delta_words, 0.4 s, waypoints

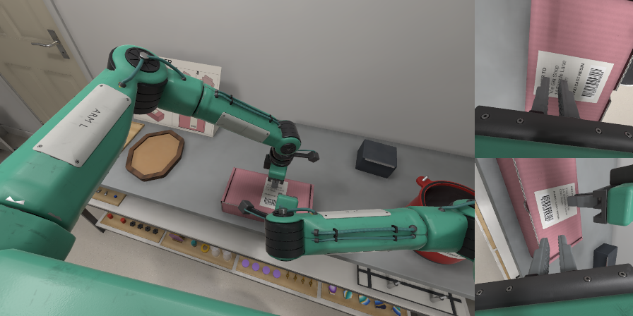R 125 574 305, 18 74 65, 21 -67 71, 14. L 126 627 435, 0 100 1, -29 1 -96, 14. Base. Head 12 49. Camera 1523, 0 76 65, 100 0 0

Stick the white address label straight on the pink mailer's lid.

R left 1 away 2 tipaway 0 L left 1 tipaway 0 B500500500
